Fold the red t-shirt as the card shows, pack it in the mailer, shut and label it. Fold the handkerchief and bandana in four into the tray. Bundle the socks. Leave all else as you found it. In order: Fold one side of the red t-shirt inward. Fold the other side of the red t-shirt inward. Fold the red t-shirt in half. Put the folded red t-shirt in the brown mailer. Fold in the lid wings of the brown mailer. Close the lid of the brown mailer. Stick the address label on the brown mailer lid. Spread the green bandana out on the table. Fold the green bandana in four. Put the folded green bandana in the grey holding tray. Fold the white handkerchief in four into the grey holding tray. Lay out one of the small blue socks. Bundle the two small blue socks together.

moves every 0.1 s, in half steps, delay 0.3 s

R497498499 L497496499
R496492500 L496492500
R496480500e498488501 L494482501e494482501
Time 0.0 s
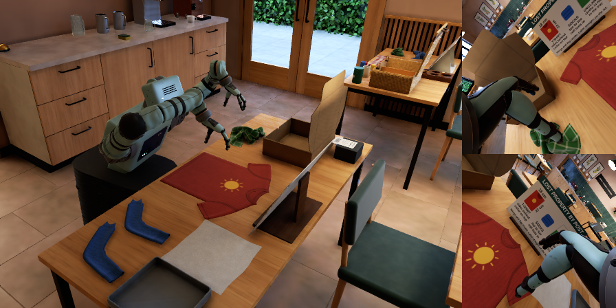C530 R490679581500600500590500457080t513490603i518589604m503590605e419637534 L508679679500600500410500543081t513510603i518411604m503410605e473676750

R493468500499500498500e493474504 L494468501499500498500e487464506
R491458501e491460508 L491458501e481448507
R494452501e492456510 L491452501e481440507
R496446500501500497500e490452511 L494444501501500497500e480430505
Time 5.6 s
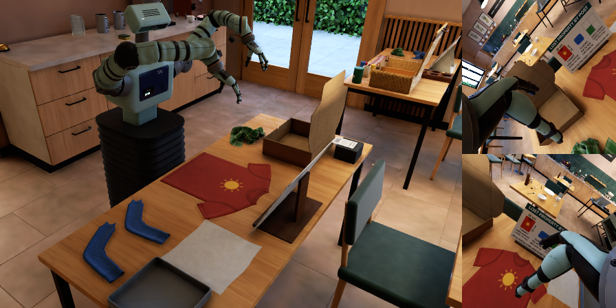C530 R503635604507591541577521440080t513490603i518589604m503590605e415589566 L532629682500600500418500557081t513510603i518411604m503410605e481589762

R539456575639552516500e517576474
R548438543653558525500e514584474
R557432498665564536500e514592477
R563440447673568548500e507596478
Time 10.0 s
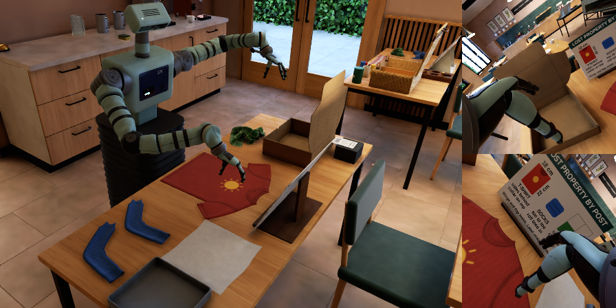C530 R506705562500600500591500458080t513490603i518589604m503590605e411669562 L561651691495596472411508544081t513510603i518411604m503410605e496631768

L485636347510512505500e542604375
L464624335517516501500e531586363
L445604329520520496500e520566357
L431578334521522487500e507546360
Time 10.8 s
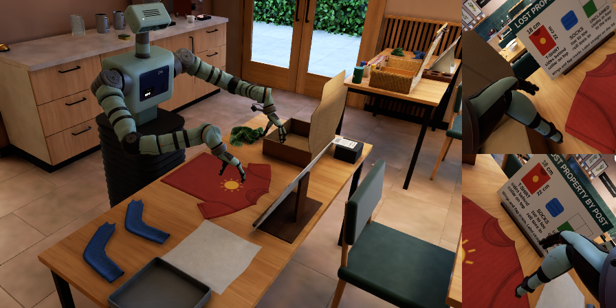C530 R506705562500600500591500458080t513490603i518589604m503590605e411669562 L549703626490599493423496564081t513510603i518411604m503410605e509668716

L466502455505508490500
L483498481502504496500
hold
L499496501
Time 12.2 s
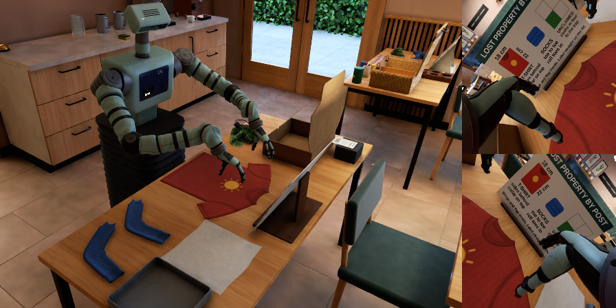C530 R505705562500600500591500458080t513490603i518589604m503590605e410669562 L539705612500600500428500570081t513510603i518411604m503410605e506669700

R504508496500506500500t500508501i500492501m500492500 L504510496499496499500t500492501i500508501m500508500
R509516495499508499500t500511501i500489501m500488500 L509514495499492499500t500489501i500511501m500512500
R510522494499510499500t500512500i500488500m500488500 L512520492500490500500t500488500i500512500m500512500
R510526491500510500500t500512500i500489500m500488500 L512526489500490500500t500488500i500511500m500512500
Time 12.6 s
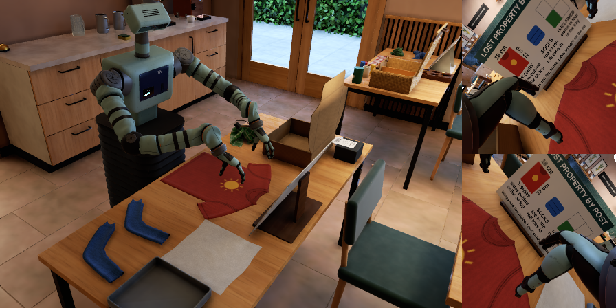C530 R506707562500600500590500457080t513492604i518586605m503586605e411669563 L540707611500600500427500569081t513508604i518414605m503414605e506670700

R512528489500510500500t500512500i500489500m500488500 L512530489499490499500t500488500i500511500m500512500
R512530492499510499500t500503500i500497500m500495500 L512530492499490499500t500497500i500503500m500505500
R510530494499510499500t500511499i500494499m500497499 L510530494501490499500t500489499i500506499m500503499
R507530493500508500500t500502500i500498500m500498500 L507530493500492500500t500498500i500502500m500502500
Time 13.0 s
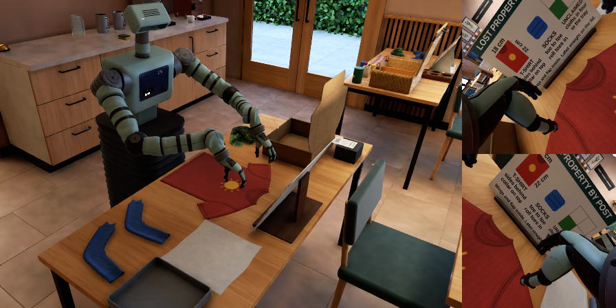C530 R509713559500600500586500450051t513507605i518571606m503571605e414670566 L543713609500600500422500563051t513493605i518429606m504429605e504671695

R506532495500506500500t500504500i500495500m500495500 L506532495499494499500t500496500i500505500m500505500
R506532498499504499500t500509499i500493500m500496500 L503532497499496499500t500491499i500507500m500504500
R503530497t501522495i500485497m500493498 L503532500t501478495i500515497m500507498
R500532500500502500500t500502500i500498500m500499500 L501532499t500498500i500502500m500501500
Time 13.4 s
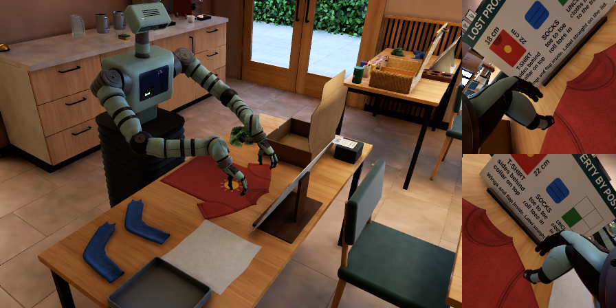C530 R512721558500600500583500445041t513513604i518566605m504567605e417672569 L546721607500600500419500558041t513487604i518434605m504434605e501672691

R499532501t500493501i500505501 L501532499t500507501i500495501
R500530500 L500530500
R500526500 L499526501
R499518501i500501500 L499520501
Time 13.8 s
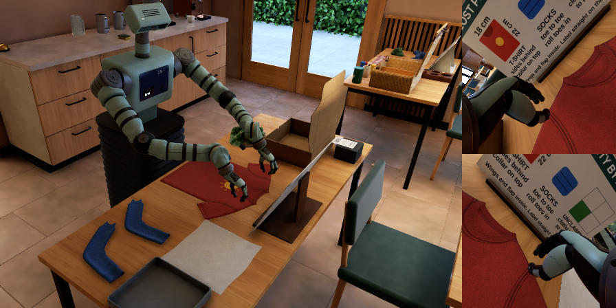C530 R512729557500600500582500443028t513521604i518560605m504563605e419673572 L547729606500600500418500557028t513479604i518440605m504437605e499674689

R497512503 L497512503
R497506503 L497504503
hold
hold
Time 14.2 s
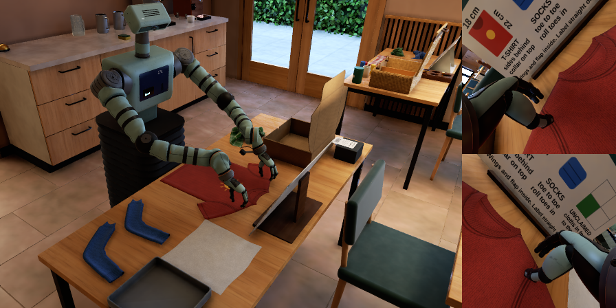C530 R513734557500600500582500443036t513515604i518564606m504564605e420674575 L547734606500600500418500557036t513485604i518436606m504436605e498675687

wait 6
R497498503 L499498501
R497500503 L499500501
hold
R499498501 L497500503
R499498501 L497500503
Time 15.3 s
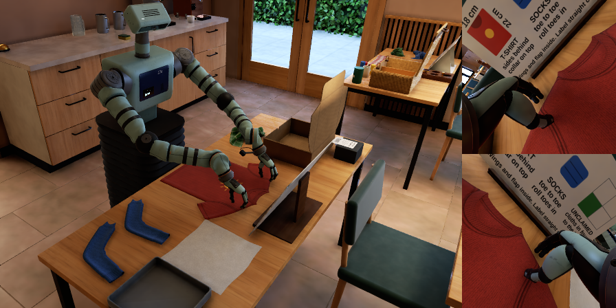C530 R513735557500600500582500443036t513515604i518564606m504564605e420675575 L547735606500600499418500557036t513485604i518436606m504436605e497675687

R499498501 L497500500
R497498503 L497502500
R497498503 L497502503
R497498500 L497502503
